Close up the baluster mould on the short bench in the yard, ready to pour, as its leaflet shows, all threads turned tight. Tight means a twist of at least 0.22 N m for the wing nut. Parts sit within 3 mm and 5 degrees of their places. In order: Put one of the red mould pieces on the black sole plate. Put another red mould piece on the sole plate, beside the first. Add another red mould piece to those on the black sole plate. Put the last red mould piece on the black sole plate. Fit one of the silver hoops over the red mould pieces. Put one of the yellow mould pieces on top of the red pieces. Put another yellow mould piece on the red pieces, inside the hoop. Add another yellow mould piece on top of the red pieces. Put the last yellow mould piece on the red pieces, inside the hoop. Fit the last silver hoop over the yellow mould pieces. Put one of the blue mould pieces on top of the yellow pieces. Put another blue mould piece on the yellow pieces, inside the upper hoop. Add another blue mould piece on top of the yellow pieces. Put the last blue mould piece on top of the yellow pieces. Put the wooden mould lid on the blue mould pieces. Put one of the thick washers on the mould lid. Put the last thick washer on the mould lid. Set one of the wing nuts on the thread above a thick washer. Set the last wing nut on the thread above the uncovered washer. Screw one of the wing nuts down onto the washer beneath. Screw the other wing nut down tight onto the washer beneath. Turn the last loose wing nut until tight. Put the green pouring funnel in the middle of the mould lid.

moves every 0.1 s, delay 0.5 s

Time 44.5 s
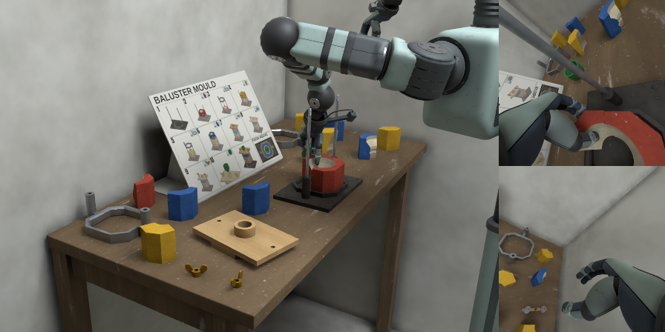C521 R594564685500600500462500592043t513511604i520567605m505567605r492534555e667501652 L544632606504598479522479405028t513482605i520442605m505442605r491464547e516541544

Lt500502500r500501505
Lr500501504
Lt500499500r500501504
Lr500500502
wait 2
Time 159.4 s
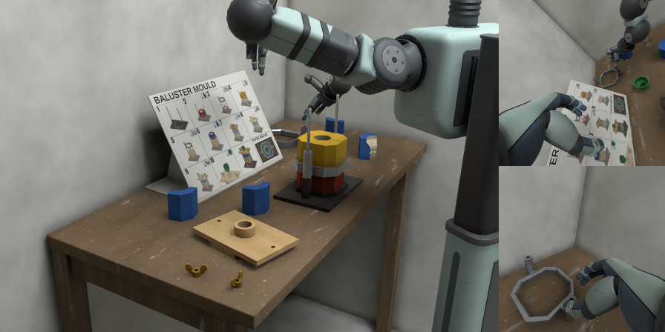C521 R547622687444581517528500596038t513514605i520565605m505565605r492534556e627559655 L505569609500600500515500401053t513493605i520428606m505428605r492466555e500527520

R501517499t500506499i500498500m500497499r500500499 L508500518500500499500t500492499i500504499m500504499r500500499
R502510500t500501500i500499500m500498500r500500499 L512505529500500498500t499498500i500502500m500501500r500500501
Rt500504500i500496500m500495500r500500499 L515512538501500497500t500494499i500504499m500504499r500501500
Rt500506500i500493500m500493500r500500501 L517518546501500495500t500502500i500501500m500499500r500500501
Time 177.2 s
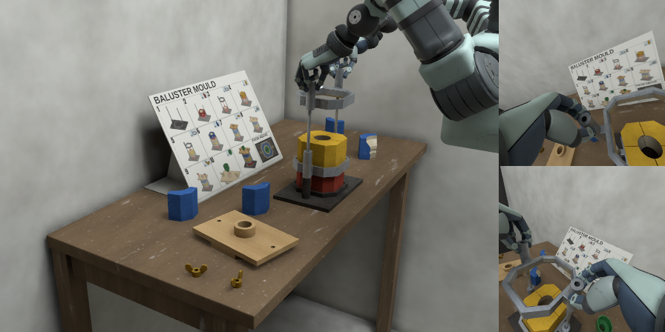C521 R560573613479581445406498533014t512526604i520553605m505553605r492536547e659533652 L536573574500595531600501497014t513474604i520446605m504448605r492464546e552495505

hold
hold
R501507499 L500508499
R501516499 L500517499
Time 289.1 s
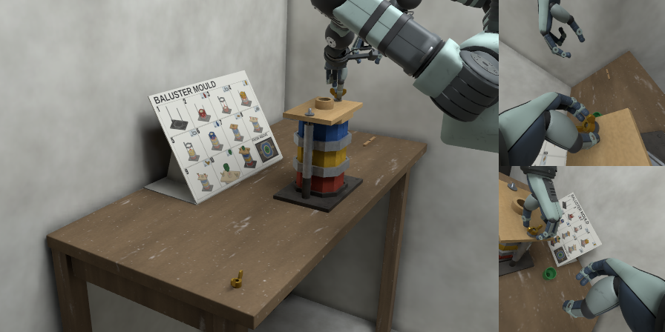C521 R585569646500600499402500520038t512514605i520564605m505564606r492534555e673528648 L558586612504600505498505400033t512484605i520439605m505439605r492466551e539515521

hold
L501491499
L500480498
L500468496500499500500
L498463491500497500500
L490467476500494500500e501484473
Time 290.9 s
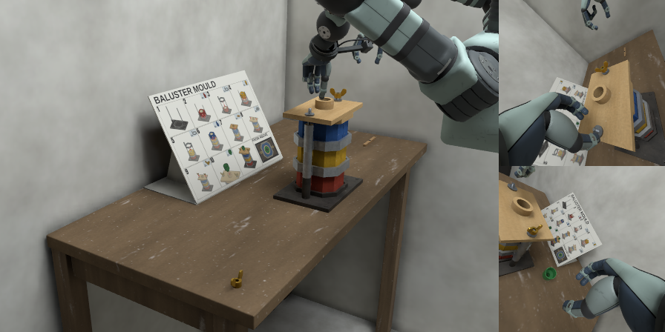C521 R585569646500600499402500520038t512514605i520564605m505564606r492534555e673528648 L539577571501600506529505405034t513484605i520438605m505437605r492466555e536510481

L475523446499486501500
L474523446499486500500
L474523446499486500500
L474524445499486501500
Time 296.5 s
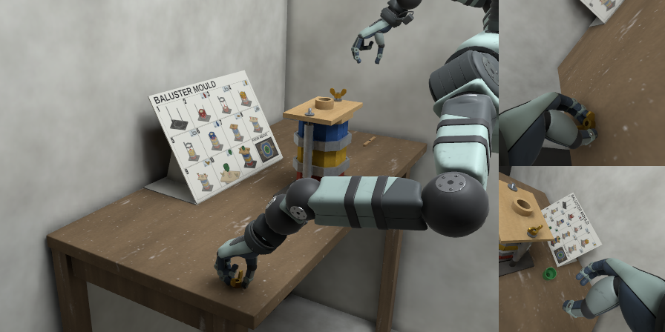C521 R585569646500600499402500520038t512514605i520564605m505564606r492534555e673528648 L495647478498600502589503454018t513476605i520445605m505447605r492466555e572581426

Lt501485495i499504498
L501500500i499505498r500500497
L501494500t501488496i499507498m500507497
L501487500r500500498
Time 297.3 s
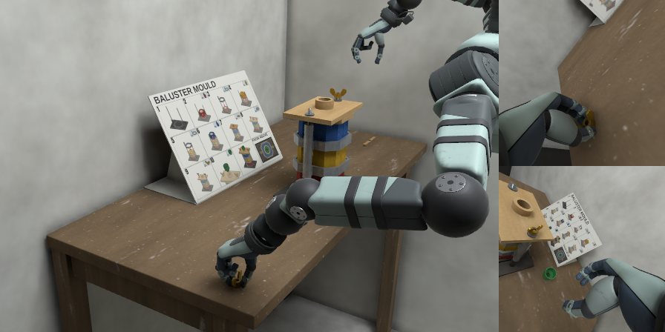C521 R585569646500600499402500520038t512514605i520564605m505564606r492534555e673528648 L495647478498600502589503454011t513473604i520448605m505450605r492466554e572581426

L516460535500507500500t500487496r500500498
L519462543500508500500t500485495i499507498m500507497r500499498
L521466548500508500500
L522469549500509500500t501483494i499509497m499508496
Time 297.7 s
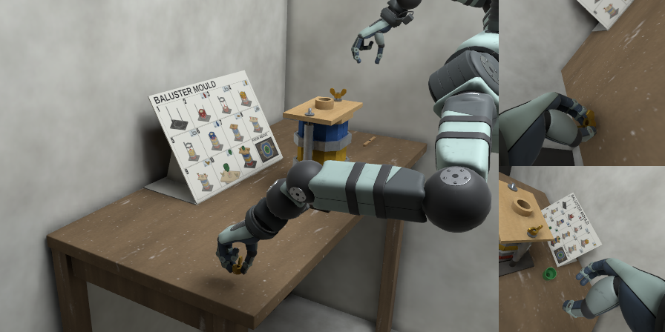C521 R585569646500600499402500520038t512514605i520564605m505564606r492534555e673528648 L495638479498600502588503454011t513473604i520448605m505450605r492466551e571578425

L523471550500510499500r500499499
L523472551500510499500
L523471551500510500500t501483494r500499499
L524471551500510500500
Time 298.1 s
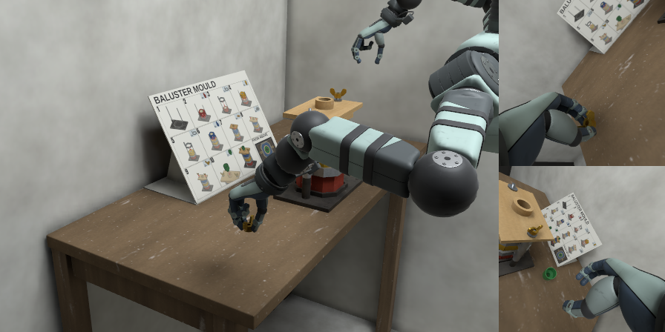C521 R585569646500600499402500520038t512514605i520564605m505564606r492534555e673528648 L501621492498600502584503446011t513473605i520449605m506450605r492466549e565571426

L524471551501510500500
L523472550501510500500
L523472550500510500500
L523471550500510500500
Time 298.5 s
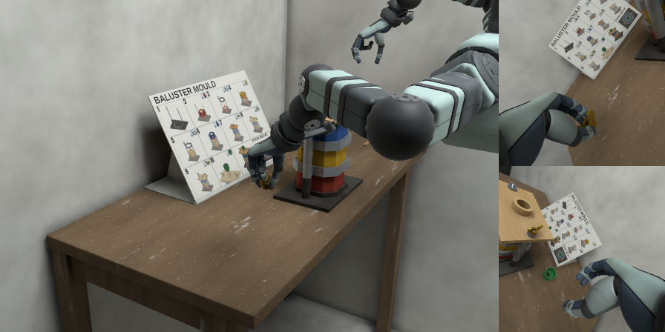C521 R585569646500600499402500520038t512514605i520564605m505564606r492534555e673528648 L509609511498600502577503436011t513473604i520449605m505451605r492465548e549551433

L524471550501509500500
L523472550501508500500
L522475547500507500500e503476544
L520479543500507500500
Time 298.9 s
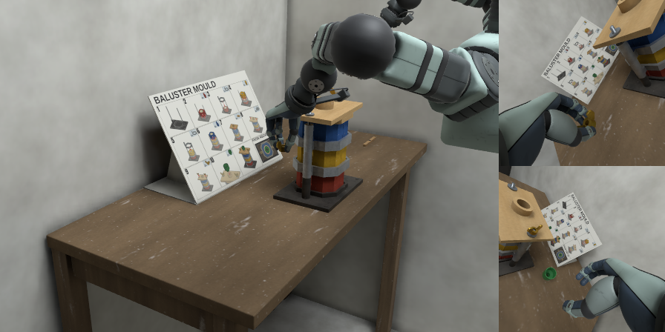C521 R585569646500600499402500520038t512514605i520564605m505564606r492534555e673528648 L519595536498600502565503424011t513473604i520449605m505451605r492464547e539527451

L517487536501505500500
L514495528501504500500
L509505516
L503511505
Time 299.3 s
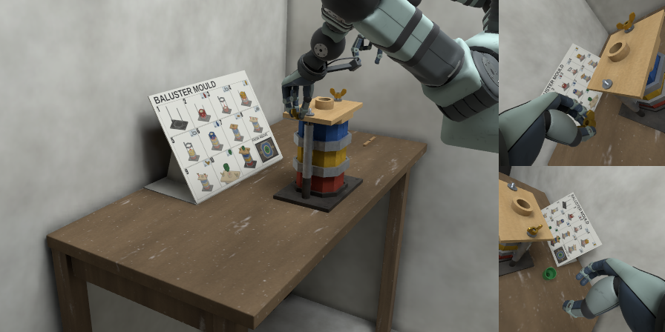C521 R585569646500600499402500520038t512514605i520564605m505564606r492534555e673528648 L527584555498600503556503417011t513473604i520449605m505451605r492464547e538510472

L500509499
hold
hold
hold
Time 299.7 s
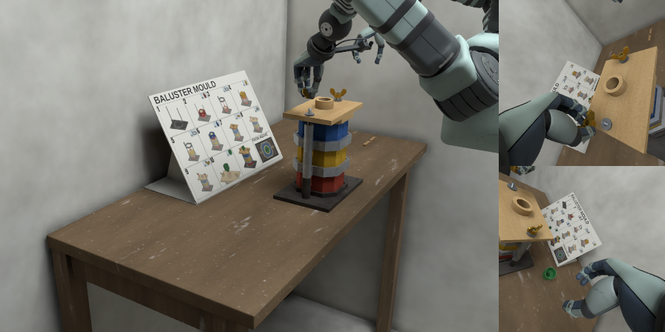C521 R585569646500600499402500520038t512514605i520564605m505564606r492534555e673528648 L535577574499600503548503412011t513473604i520449605m505451605r492464547e540504487

hold
hold
hold
Li498510496m500507497
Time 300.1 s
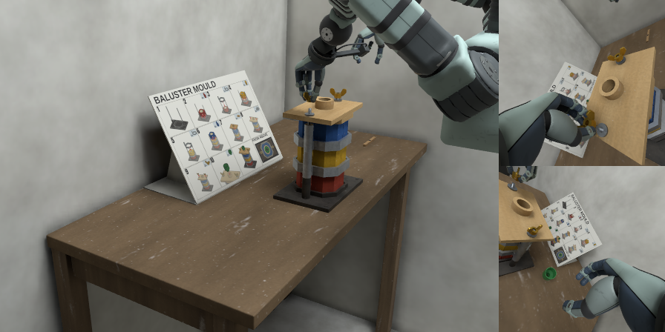C521 R585569646500600499402500520038t512514605i520564605m505564606r492534555e673528648 L536580576499600503547503412011t513473604i520449605m505451605r492464547e539505489

hold
L500501498
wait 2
L501500499
hold
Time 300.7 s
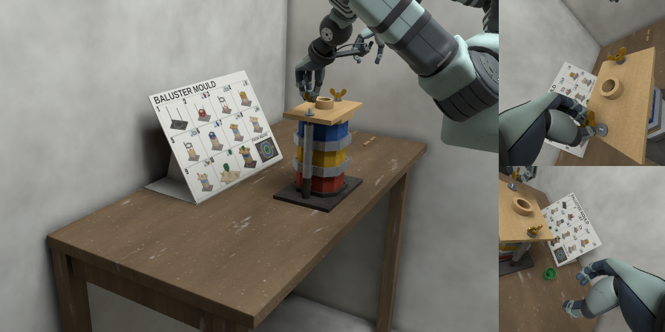C521 R585569646500600499402500520038t512514605i520564605m505564606r492534555e673528648 L536580575499600503548503412011t513473604i520449605m505451605r492464547e539505489

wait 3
L500506499499500500500
L500510499
L501510499
L501508499
L501507499
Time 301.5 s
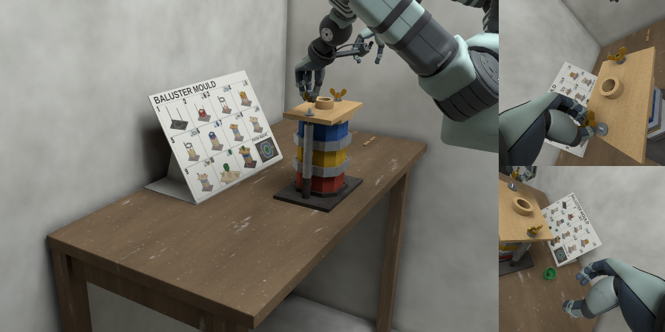C521 R585569646500600499402500520038t512514605i520564605m505564606r492534555e673528648 L536579575499600503548503412011t513473604i520449605m505451605r492464547e539505489

L501505499
L501503499
hold
L500501499
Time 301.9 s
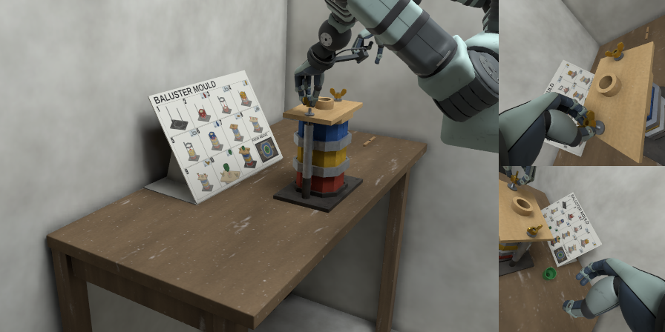C521 R585569646500600499402500520038t512514605i520564605m505564606r492534555e673528648 L535583575499600502548502412011t513473604i520449605m505451605r492464547e538506490

hold
hold
hold
L501502499
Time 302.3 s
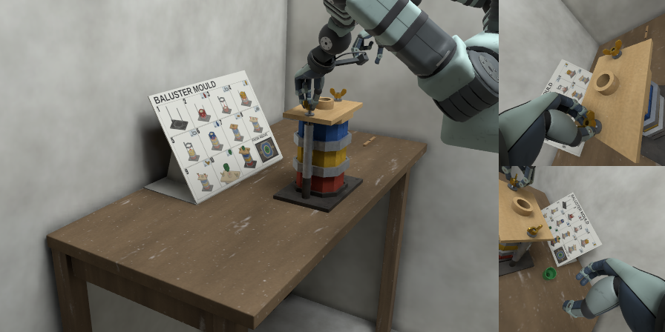C521 R585569646500600499402500520038t512514605i520564605m505564606r492534555e673528648 L536584575499600502547503412011t513473604i520449605m505451605r492464547e538507491

L501504499
L501505499
L501505499t502487496i498507498m500505498
Lt501495499i499502499m500502499
Lt500501500i500499500m500499500
L500502500
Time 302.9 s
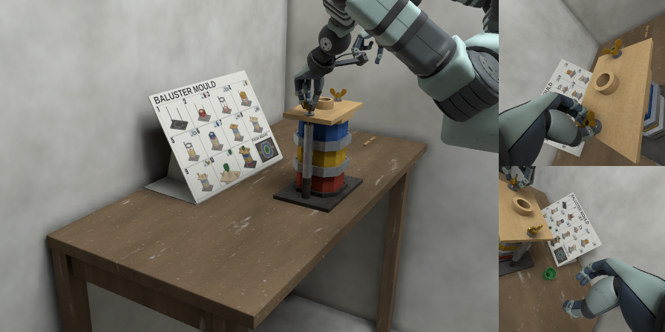C521 R585569646500600499402500520038t512514605i520564605m505564606r492534555e673528648 L535585575499600502548503412011t513473604i520449605m505451605r492464547e537507491

Li501499500m500499500
Lt500500499i500499500m500499500
Lt500502500i500497500m500497500
Lt500506500i500493500m500492500r500501502
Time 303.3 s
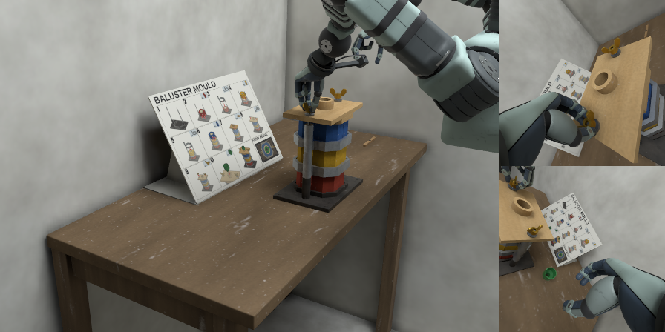C521 R585569646500600499402500520038t512514605i520564605m505564606r492534555e673528648 L536586575499600502548503412012t513474605i520448605m505450605r492464547e537508491

Lt500510500i500490500m500489500r500502505
Lt500507500r500502506
Li500496500r500501505
Lr500500504
hold
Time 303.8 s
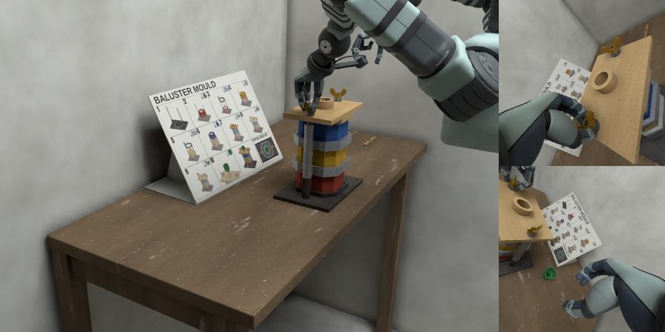C521 R585569646500600499402500520038t512514605i520564605m505564606r492534555e673528648 L535586575499600502548502412015t512476605i520447605m505449605r492464547e537508492

L501500499
hold
hold
hold
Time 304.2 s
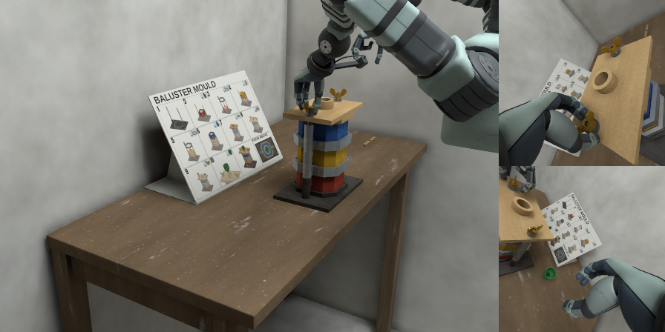C521 R585569646500600499402500520038t512514605i520564605m505564606r492534555e673528648 L535586575499600502548503412034t512484605i520437605m505438605r492466553e537508492

L500491499
L500481499500501500500
L501473499503505502500
L502471500505510503500
L501479505507513503500e495508481
L501491509508514502500t500499500
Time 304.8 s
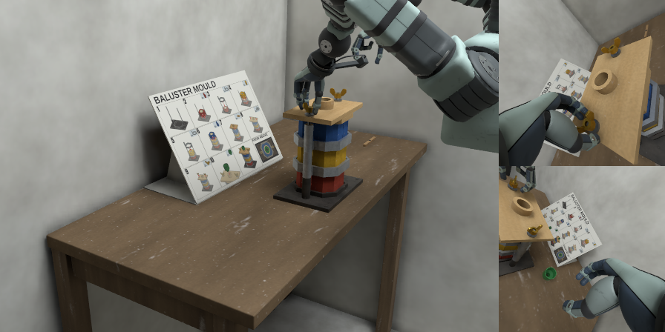C521 R585569646500600499402500520038t512514605i520564605m505564606r492534555e673528648 L535586575499600502548503412035t512485605i520437605m505437605r492466555e537508492

L500503508507512501500
L500508504505508501500
L501507500502504501500
L502504499501502501500
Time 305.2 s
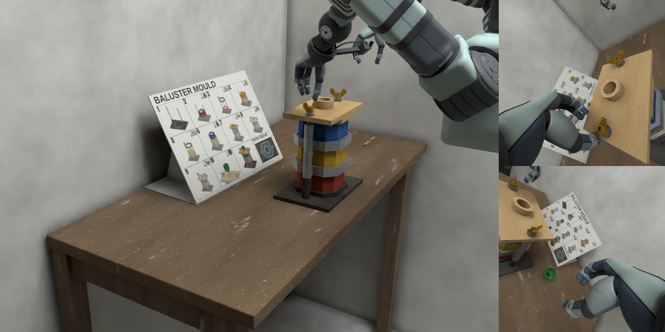C521 R585569646500600499402500520038t512514605i520564605m505564606r492534555e673528648 L535577576497600505543506410035t512485605i520437605m505437605r492466555e539505486

hold
hold
hold
Lt504499500i500497501m500499500
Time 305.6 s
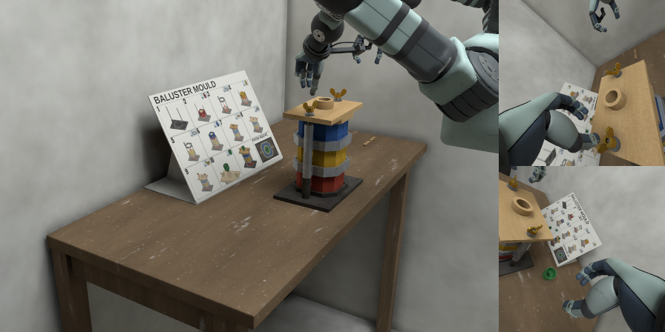C521 R585569646500600499402500520038t512514605i520564605m505564606r492534555e673528648 L535575579496599516525516404034t512484605i520437605m505437605r492466555e535511482

Lt524488498i501482500m500489502r500501506
Lt541470488i502464493m500468501r499494528
Lt540453474i502451479m499450492r496459545
Lt519445464i501462479m498451482r494421527
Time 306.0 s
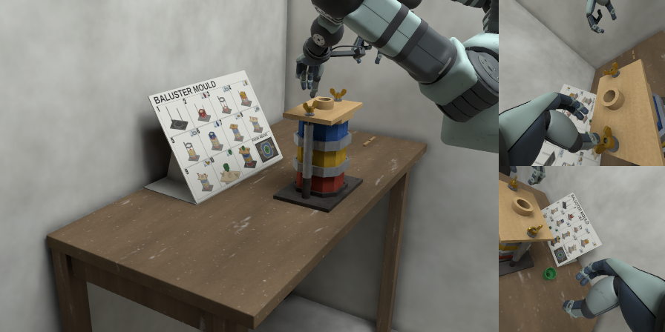C521 R585569646500600499402500520038t512514605i520564605m505564606r492534555e673528648 L536576579496599517523517404034t512484605i520437605m505437605r492466555e535512482

Lt497455467i500481487m498470484r495419498
Lt487473480i500493494
Lt490490494i499501501m500498498r499482485
Lt496504504i494519514m500518511r500503502
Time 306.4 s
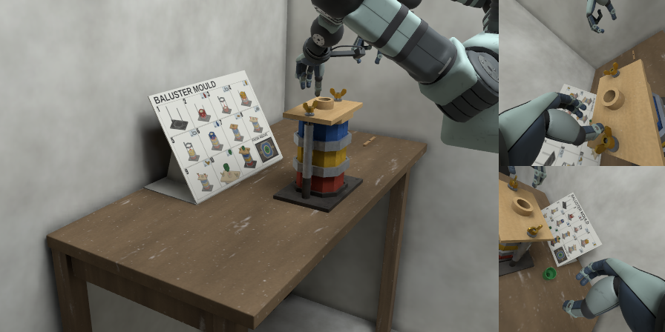C521 R585569646500600499402500520038t512514605i520564605m505564606r492534555e673528648 L536576579496599517523517404037t527479605i521427606m505431607r492467559e535512482

Lt494517510i491546523m500557512r502541517
Lt486529510i494566517m501580485r505576502
Lt476537502i498555507m502564462r506575469
Lt477531495i500531499m502530461r504545459
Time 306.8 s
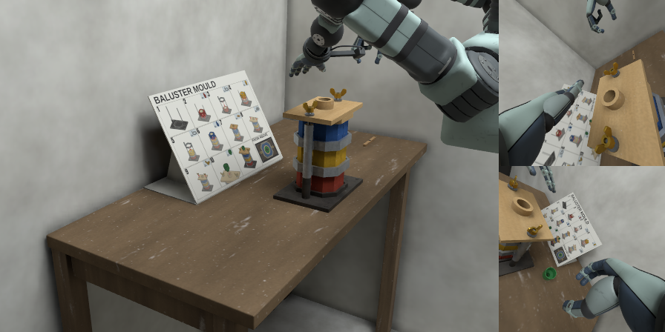C521 R585569646500600499402500520038t512514605i520564605m505564606r492534555e673528648 L536576579496599517523517404025t553417564i522383585m504377592r486383587e535512482

Lt483521494i501515497m501507480
Lt492509497i500508498m500501493
Lt497503499r500501495
L500504499500500499500t499502499i500503499r500500496
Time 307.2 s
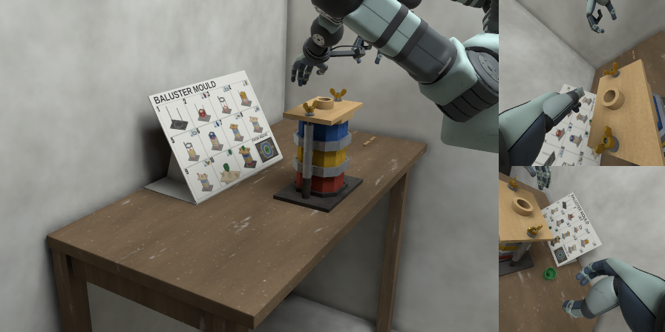C521 R585569646500600499402500520038t512514605i520564605m505564606r492534555e673528648 L536576579496599517523517404000t543429573i514423607m503433602r488422600e535512482

L500511500500500498500
L500515500t499501499
L500514499t499501500r500500499
L501513499
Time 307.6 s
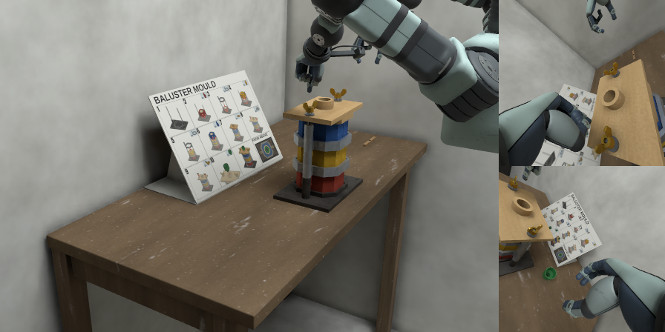C521 R585569646500600499402500520038t512514605i520564605m505564606r492534555e673528648 L536576579496599517523517404000t521459569i514455606m505463564r492466560e535512482

L501511499t499500500
L506509497t499500500
L514505493
L516502487
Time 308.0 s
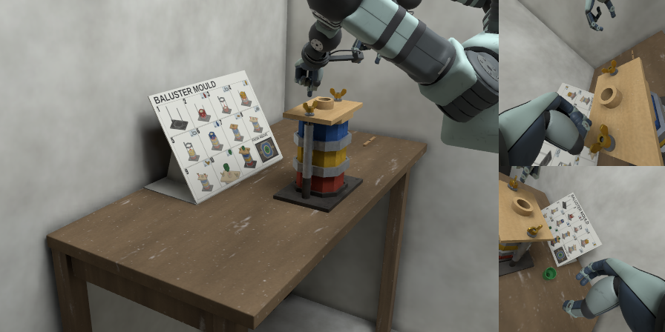C521 R585569646500600499402500520038t512514605i520564605m505564606r492534555e673528648 L535579580497599517523517404000t519462568i514460605m505463563r492466556e533514482

L510500479
L499501476
L487501479
L479501489i501503499
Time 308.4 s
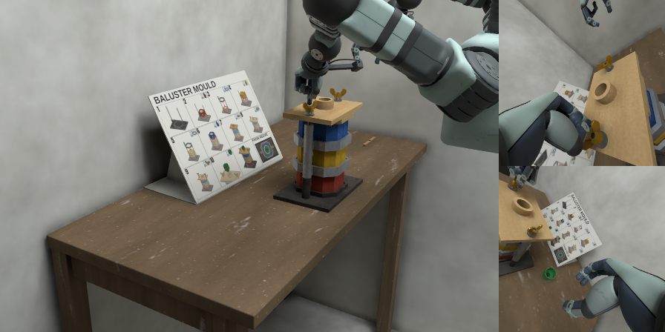C521 R585569646500600499402500520038t512514605i520564605m505564606r492534555e673528648 L536584579497599517523517404000t518463568i515460604m505463563r492466555e532515483

L476501501500500500500
L480501513
L490501522i499500500
L502500523i499497501
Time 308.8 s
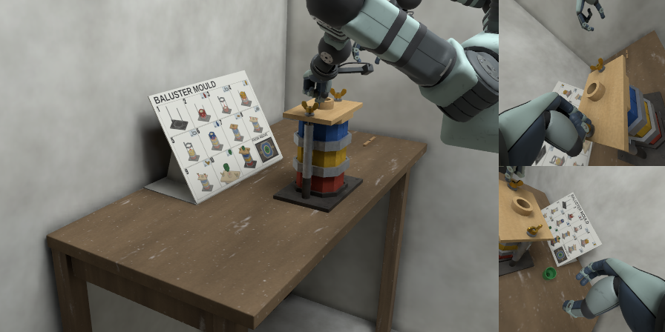C521 R585569647500600499402500520038t512514605i520564605m505564606r492534555e673528648 L540584573497599517523517404000t518463568i514457605m505463563r492466555e533516477

L514501519e498497522
L522501510i499498501
L525501498
L521501487i499497501
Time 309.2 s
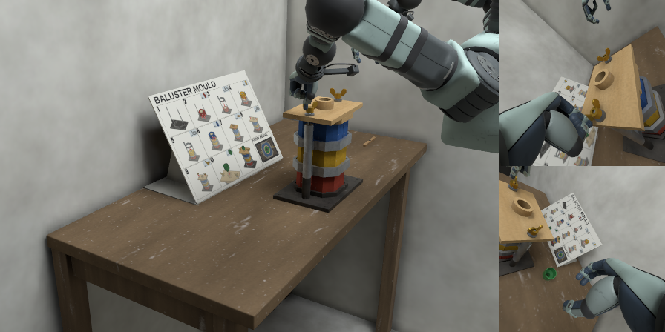C521 R585569646500600499402500520038t512514605i520564605m505564606r492534555e673528648 L532585571498599517523517404000t518463568i515463604m505463563r492466555e532518474

L514501478
L502501476
L489501478
L480501486
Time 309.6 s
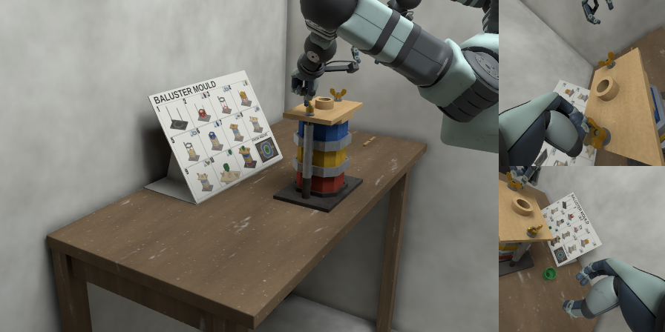C521 R585569646500600499402500520038t512514605i520564605m505564606r492534555e673528648 L533585580498599517523517404000t518463567i515462604m505463563r492466555e532516483

L475501498i501504499
L478501510i500503499
L487501520
L499501523
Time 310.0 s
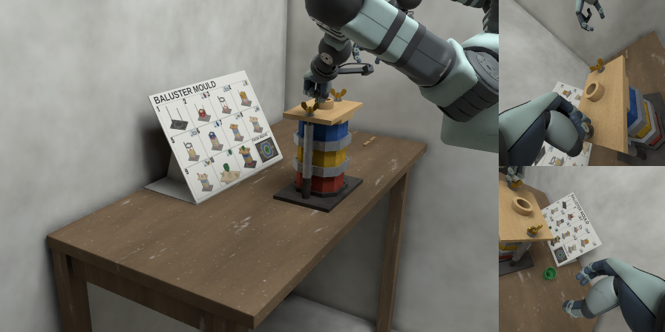C521 R585569646500600499402500520038t512514605i520564605m505564606r492534555e673528648 L540585573498598517523517404000t518463568i514455606m505463563r492466555e533516477

L511501521
L520501513
L525501501i499497501e501497507
L523501489i499497501
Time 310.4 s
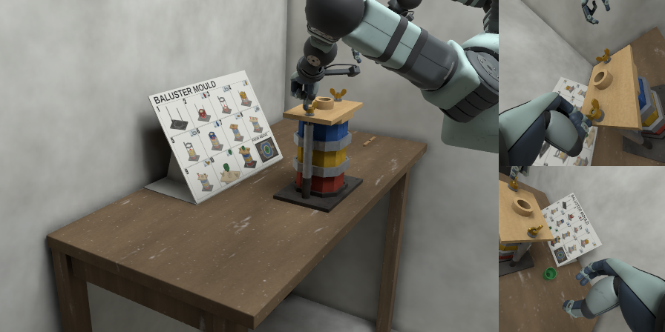C521 R585569646500600499402500520038t512514605i520564605m505564606r492534555e673528648 L532585571498599517523517404000t518463568i515462604m505463563r492466555e532519474

L515501479
L504501476
L491501477
L482501485
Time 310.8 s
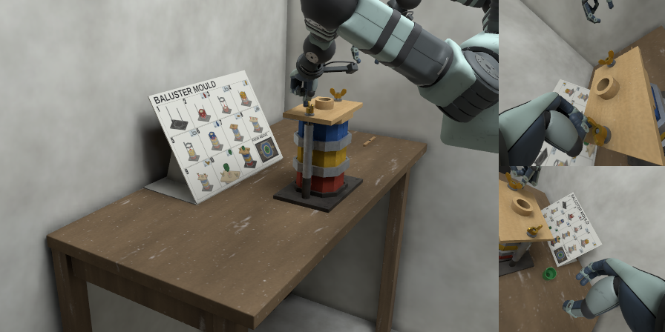C521 R584569646500600499402500520038t512514605i520564605m505564606r492534555e673528648 L534585580498599517523517404000t518463567i515462604m505463563r492466555e532516483

L476501495i501504499
L477501507i501504499
L484500518
L497501523
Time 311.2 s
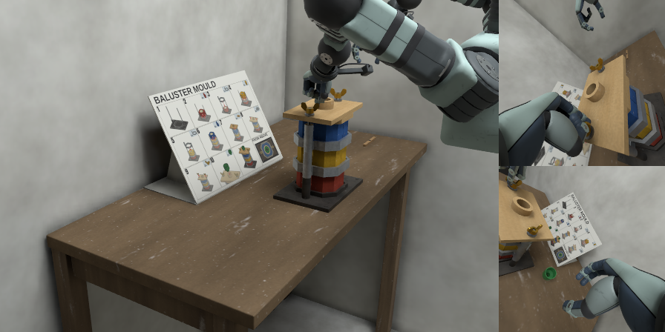C521 R585569646500600499402500520038t512514605i520564605m505564606r492534555e673528648 L540585574498599517523517404000t518463568i514456606m505463563r492466555e533516478

L509501522
L518501515
L524501504i499498501
L524501492i499497501
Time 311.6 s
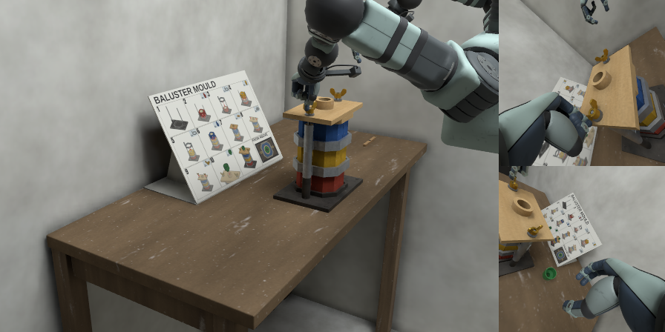C521 R585569646500600499402500520038t512514605i520564605m505564606r492534555e673528648 L532585571498599517523517404000t518463568i515462604m505463563r492466555e532519474

L518501481
L506501475i499499500e500506476
L494501475
L484501482
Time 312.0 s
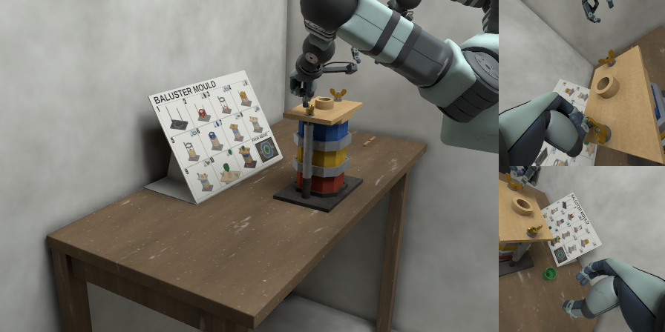C521 R584569646500600499402500520038t512514605i520564605m505564606r492534555e673528648 L533585579498599517523517404000t518463568i515463604m505463563r492466555e532517483

L477501493i500503499
L477501506
L483501517
L493501521
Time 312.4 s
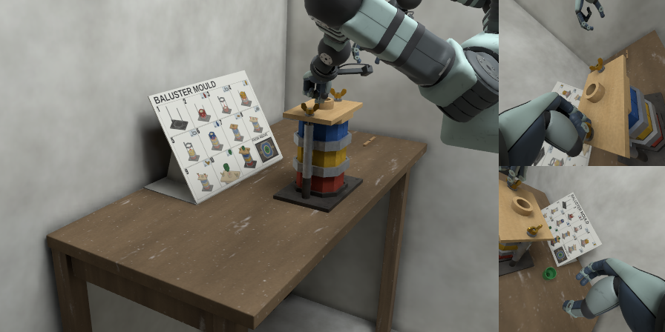C521 R585569647500600499402500520038t512514605i520564605m505564606r492534555e673528648 L540585574497599517523517404000t518463568i514457605m505463563r492466555e533516478

L504500518i499496501
L511500513
L514501507i499495501
L513501502i498494501
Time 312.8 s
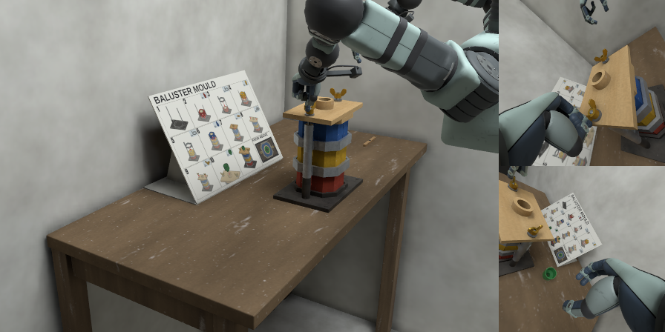C521 R585569646500600499402500520038t512514605i520564605m505564606r492534555e673528648 L532585571498599517523517404000t518463568i515463604m505463563r492466555e532519473

L512500500i499497500
Li499497500
L500501500i499497500
L495499500
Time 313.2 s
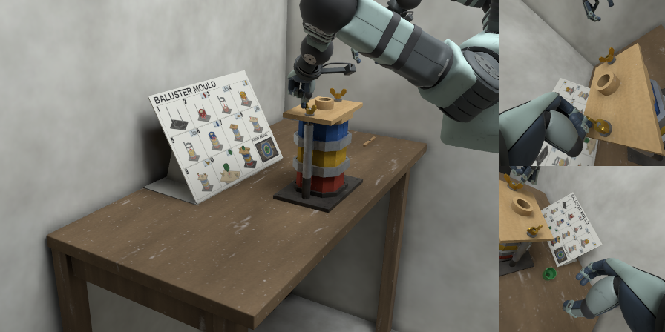C521 R585569646500600499402500520038t512514605i520564605m505564606r492534555e673528648 L531586578498599516523517404000t518463567i515463604m505463563r492466555e531518481

L493496498i499498500
L495492498i500499500
L498487498
L504484503i500499500
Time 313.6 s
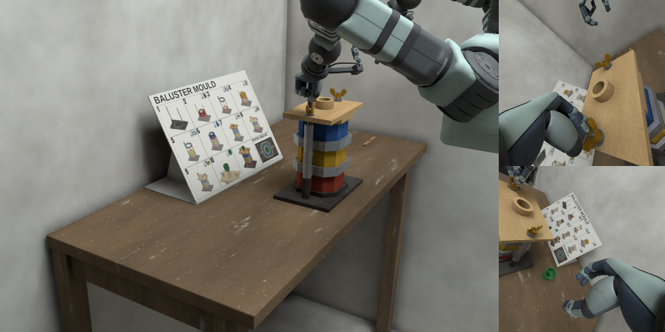C521 R585569646500600499402500520038t512514605i520564605m505564606r492534555e673528648 L536585579498599517523517404000t518463568i515461604m505463563r492466555e532516483

L510484510i500499500
L517488520i500499500e504490522
L522492529i500499500e505490533
L527496535i500499500e508489542
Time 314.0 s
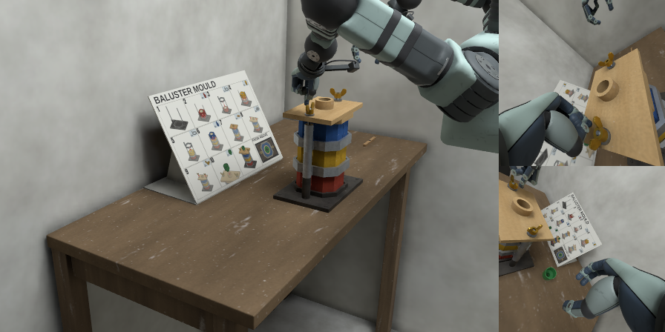C521 R585569646500600499402500520038t512514605i520564605m505564606r492534555e673528648 L533584579498599517523517404000t518463568i515461604m505463563r492466555e532516482

L530499538500500501500e512490546
L530501535i500499500
L525502530
L518501522i500499500
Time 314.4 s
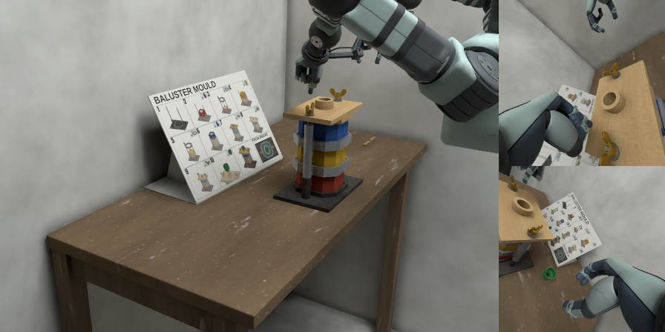C521 R585569646500600499402500520038t512514605i520564605m505564606r492534555e673528648 L536578582498599517523517404000t518463568i515462604m505463563r492466555e534512486

L512501513
L507501507
L504501503i499500500
L502501501
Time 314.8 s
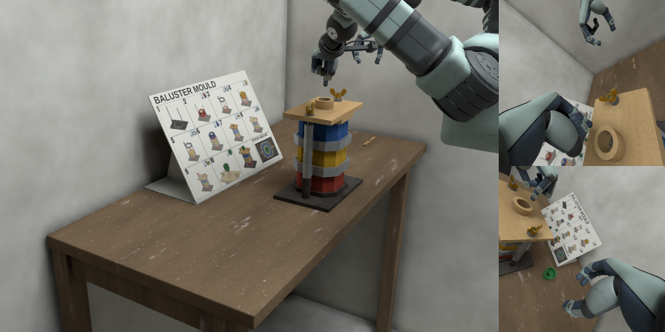C521 R585569646500600499402500520038t512514605i520564605m505564606r492534555e673528648 L548576600497599516523517404000t518463568i515463604m505463563r492466555e539508505

L501500500i500499501
L501500500i500498501
Li500497501
hold
